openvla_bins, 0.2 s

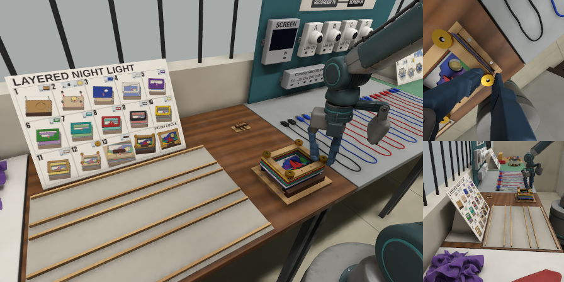R 330 53 670, 8 85 52, 87 19 -45, 22. Base. Camera 503, 5 -81 -59

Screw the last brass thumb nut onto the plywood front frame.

125 129 126 123 201 181 1 128 128 128
